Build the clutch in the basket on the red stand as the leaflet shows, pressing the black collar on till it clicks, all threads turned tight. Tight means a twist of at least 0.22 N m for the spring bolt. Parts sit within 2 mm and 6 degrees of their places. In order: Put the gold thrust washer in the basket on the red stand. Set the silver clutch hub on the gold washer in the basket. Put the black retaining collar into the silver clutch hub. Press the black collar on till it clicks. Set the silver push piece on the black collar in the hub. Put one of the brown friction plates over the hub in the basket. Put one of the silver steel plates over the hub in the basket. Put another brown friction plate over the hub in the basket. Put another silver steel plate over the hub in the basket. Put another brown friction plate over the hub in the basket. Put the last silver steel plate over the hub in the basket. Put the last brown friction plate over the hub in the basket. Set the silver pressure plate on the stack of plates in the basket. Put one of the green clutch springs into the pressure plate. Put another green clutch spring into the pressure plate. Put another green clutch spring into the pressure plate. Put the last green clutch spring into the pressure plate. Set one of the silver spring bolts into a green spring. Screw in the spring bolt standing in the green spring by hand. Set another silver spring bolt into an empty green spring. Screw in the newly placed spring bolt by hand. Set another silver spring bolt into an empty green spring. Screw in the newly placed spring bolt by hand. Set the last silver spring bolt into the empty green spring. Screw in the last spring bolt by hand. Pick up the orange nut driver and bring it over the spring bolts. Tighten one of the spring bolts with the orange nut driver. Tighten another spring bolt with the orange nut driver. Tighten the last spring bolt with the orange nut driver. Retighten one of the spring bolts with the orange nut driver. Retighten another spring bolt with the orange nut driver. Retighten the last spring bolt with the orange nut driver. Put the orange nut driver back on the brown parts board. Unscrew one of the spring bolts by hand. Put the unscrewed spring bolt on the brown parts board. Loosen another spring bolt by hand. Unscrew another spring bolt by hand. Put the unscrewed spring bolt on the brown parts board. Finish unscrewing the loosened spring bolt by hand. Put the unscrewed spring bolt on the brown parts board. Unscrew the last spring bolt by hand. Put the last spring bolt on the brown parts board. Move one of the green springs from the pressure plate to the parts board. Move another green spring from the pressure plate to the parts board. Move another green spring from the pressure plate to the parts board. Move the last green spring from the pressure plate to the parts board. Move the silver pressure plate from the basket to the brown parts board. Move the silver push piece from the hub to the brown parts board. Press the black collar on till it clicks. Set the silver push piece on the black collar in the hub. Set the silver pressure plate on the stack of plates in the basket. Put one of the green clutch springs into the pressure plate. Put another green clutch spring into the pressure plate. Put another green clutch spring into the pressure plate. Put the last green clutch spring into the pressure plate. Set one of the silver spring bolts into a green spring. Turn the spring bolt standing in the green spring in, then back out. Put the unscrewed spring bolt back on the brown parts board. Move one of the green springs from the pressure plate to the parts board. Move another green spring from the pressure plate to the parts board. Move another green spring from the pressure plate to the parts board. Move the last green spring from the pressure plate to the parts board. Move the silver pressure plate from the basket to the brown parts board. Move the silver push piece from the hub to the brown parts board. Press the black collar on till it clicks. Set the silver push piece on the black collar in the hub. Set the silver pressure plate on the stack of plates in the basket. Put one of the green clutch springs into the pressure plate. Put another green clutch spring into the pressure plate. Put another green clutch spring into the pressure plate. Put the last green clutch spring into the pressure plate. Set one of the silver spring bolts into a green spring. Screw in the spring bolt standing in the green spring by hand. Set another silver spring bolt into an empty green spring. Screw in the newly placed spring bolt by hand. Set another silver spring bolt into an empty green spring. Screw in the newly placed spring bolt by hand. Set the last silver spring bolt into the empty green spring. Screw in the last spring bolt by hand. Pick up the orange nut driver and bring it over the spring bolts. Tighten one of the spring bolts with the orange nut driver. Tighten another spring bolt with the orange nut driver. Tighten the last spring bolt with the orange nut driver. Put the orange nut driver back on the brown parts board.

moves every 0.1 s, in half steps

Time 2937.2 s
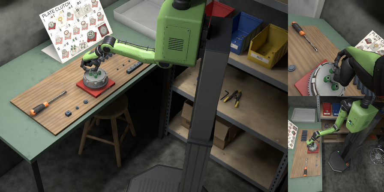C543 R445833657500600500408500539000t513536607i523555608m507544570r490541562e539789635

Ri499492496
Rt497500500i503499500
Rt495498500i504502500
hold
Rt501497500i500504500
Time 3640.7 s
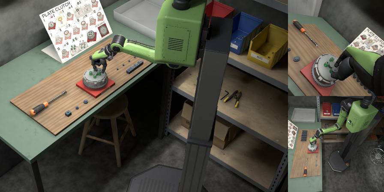C543 R457831657500600500410500543010t515529625i515565626m507544577r490541568e551790635

Rt501509499i501492499
Rt499506499i501494499
Rt498506499
Rt496506499i502494499
Rt496507499i504494499
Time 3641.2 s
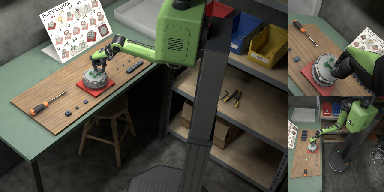C543 R457831657500600500410500543006t513532625i517561626m507544577r490541568e551790635

Rt495508499i505493499
Rt495509498i505493498
Rt496509498i504492498
Rt498509499i503492498
R500500500t499508499i501492498
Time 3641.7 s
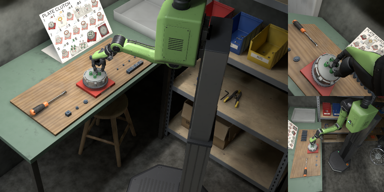C543 R457831657500600500410500543000t505537625i525558626m507544577r490541568e551790635

Rt497501500i503499500
Rt495498500i504502500
Rt497497500i503503500
Rt502494500i498506500
Rt509493500i491507500
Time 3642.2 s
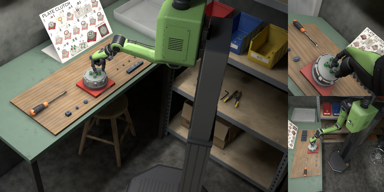C543 R457831657500600500410500543005t502533625i527562626m507544577r490541568e551790635

Rt513493500i487506500
Rt512497500i490503500
Rt507501499i495498499
Rt503506499i499494499
Rt501508499i501491499
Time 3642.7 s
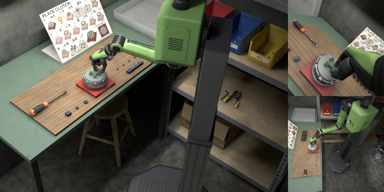C543 R457831657500600500410500543007t516532624i516562625m507544577r490541568e551790635

Rt499507499
Rt498506499
Rt497506499i501494499
Rt496506499i503494499
Rt495507499i504493499
Rt495508498i505493498
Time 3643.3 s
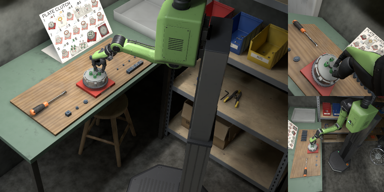C543 R457831657500600500410500543005t511533625i519561626m507544577r490541568e551790635

Rt496509499i505492498
Rt497509499i504492498
Rt499509499i502492498
Rt497502500i502498500
Rt495499500i503501500
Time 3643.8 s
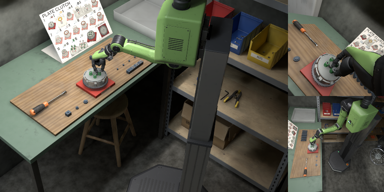C543 R457831657500600500410500543000t504537625i526557626m507544577r490541568e551790635

Rt495498500i503502500
Rt499496500i500504500
Rt506494500i494507500
Rt513493500i489507500
Rt514494500i489505500
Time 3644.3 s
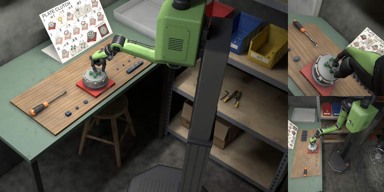C543 R457831657500600500410500543008t507531625i522564626m507544577r490541568e551790635

Rt509499499i492500499
Rt504504499i497495499
Rt501508499i500492499
Rt499507499i501492499
hold
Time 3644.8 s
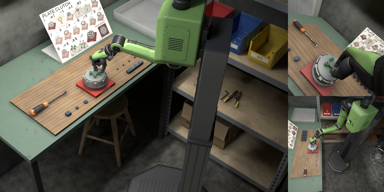C543 R457831657500600500410500543006t515532625i515562626m507544577r490541568e551790635

Rt498506499i502494499
Rt497506499i503494499
Rt496507499i504494499
Rt495508498i505493498
Rt495509498i504492498
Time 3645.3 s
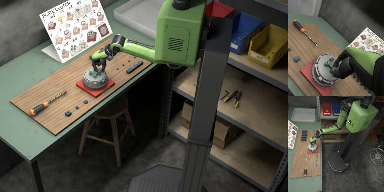C543 R457831657500600500410500543004t509534625i521560626m507544577r490541568e551790635

Rt496509499i504492498
Rt498509499i502492498
Rt497503500i503497500
Rt496500500i503500500
Rt495498500i504502500
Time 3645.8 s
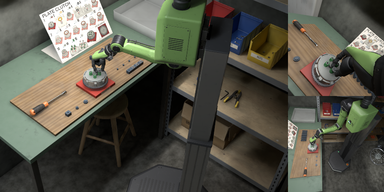C543 R457831657500600500410500543000t502537625i527558626m507544577r490541568e551790635

Rt498497500i502503500
Rt504494500i497506500
Rt510493500i490507500
Rt514493500i487506500
Rt511497500i491502500
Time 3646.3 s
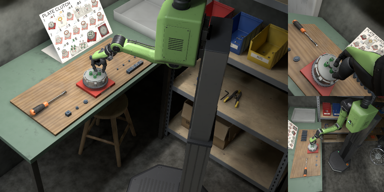C543 R457831657500600500410500543012t512529625i517566626m507544577r490541568e551790635

Rt506502499i496497499
Rt502507499i500493499
Rt501509499i501491499
Rt499507499
Rt498506499
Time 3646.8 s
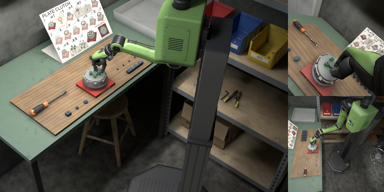C543 R457831657500600500410500543006t515532625i516562626m507544577r490541568e551790635

Rt497506499i502494499
Rt496507498i503494498
Rt495507498i504493498
Rt495508498i505493498
Rt495509499i504492498
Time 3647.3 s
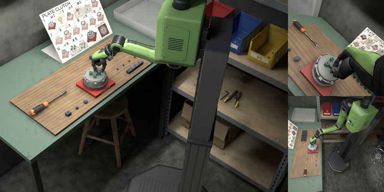C543 R457831657500600500410500543003t508534624i522560626m507544577r490541568e551790635

Rt497509499i503492498
Rt499509500i502492499
Rt497502500i503498500
Rt495499500i504501500
Rt496497500i503503500
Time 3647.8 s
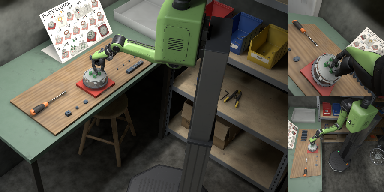C543 R457831657500600500410500543000t501537625i528558626m507544577r490541568e551790635

Rt500495500i499505500
Rt508493500i493507500
Rt513493500i488507500
Rt513494499i489504500
Rt508500499i493499499
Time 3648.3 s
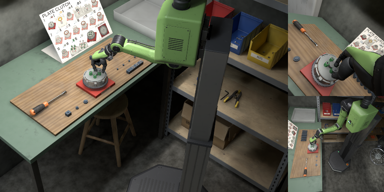C543 R457831657500600500410500543012t514528625i516567626m507544577r490541568e551790635

Rt504505499i498494499
Rt501509499i500491499
Rt499507499i501492499
Rt498506499
Rt498506499i502494499
Rt496506499i503494499
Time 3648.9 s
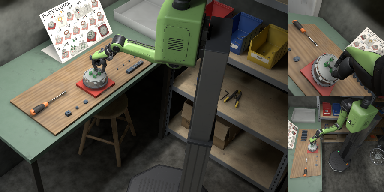C543 R457831657500600500410500543006t514532625i516562626m507544577r490541568e551790635

Rt495507499i504494499
Rt495508499i505493498
Rt496509499i505492498
Rt497509499i504492498
Rt498509499i502492499
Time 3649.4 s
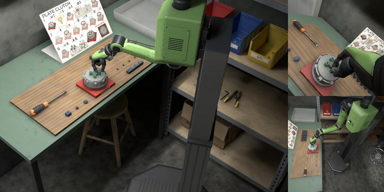C543 R457831657500600500410500543001t506535625i524559626m507544577r490541568e551790635

Rt496503500i502498500
Rt495500500i503500500
Rt495498499i504502499
Rt499496500i502504500
Rt505493500i496506500
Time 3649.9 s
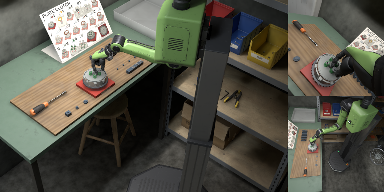C543 R457831657500600500410500543001t500536625i529559626m507544577r490541568e551790635

Rt512492500i489507500
Rt514494500i487505500
Rt510498500i491501500
Rt505503499i497496499
Rt501508499i500492499
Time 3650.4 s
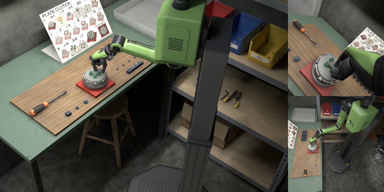C543 R457831657500600500410500543010t515529625i515565626m507544577r490541568e551790635

Rt501509499i501492499
Rt499506499
Rt498506499
Ri502494499
Rt497506499
